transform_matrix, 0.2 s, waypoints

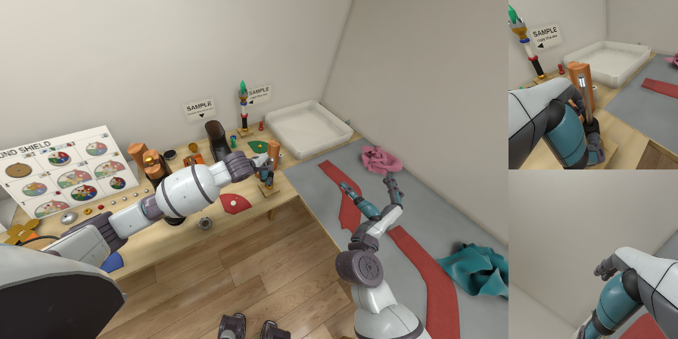R 528 -273 1034, 96 28 2, 27 -96 11, 119, tips 21 -14 152, 30 130 154, 6 130 155. L 620 37 867, 4 -42 -91, -100 -9 0, 12, tips 25 -35 134, 26 -78 135, 9 -56 78. Base. Camera 149 15 1501, 61 12 -78, 20 -98 0
right matrix: -0.054 0.271 0.961 0.528 0.101 -0.956 0.275 -0.273 0.993 0.112 0.024 1.034; gripper: 0.119; thumb: 0.021 -0.014 0.152; index: 0.030 0.130 0.154; middle: 0.006 0.130 0.155
left matrix: 0.082 -0.996 0.042 0.620 -0.903 -0.092 -0.419 0.037 0.421 -0.003 -0.907 0.867; gripper: 0.012; thumb: 0.025 -0.035 0.134; index: 0.026 -0.078 0.135; middle: 0.009 -0.056 0.078
base: 0.000 0.000 0.000

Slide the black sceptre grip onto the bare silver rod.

right matrix: -0.053 0.271 0.961 0.528 0.101 -0.956 0.275 -0.274 0.993 0.112 0.024 1.033; thumb: 0.021 -0.013 0.152
left matrix: 0.083 -0.996 0.043 0.620 -0.903 -0.094 -0.418 0.038 0.421 -0.004 -0.907 0.866; gripper: 0.000; thumb: 0.025 -0.042 0.131; index: 0.028 -0.069 0.130
base: 0.001 0.000 0.000
